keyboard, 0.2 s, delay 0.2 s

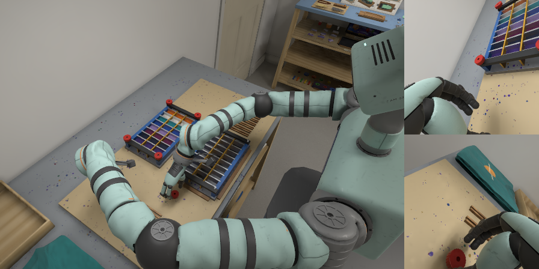R -53 734 424, 1 100 0, -67 1 -74, 36, tips 13 15 105, 20 64 106, 5 64 105. L -252 675 464, 0 100 0, 34 0 -94, 36, tips 13 -15 105, 20 -63 106, 5 -64 105. Base. Camera 784, 4 73 68, 100 -5 0

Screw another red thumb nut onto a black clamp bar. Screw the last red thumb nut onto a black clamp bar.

R> x1 L> a18 f23 s3 q6
